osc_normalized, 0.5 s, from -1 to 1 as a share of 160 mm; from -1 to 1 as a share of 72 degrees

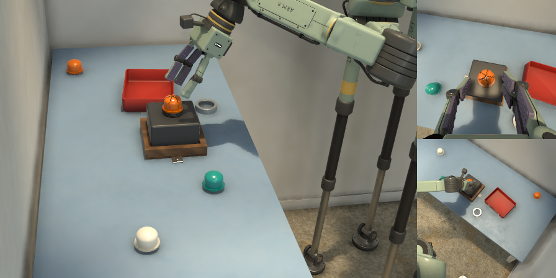R 701 -99 151, 52 -11 -84, -20 -98 0, 63. Base. Camera 1318 906 768, -48 -69 -54, -84 55 4

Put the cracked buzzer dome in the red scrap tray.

[0.097, -0.013, -0.152, 0.000, 0.000, 0.000, -0.05, 0.000, 0.000, 0.000]
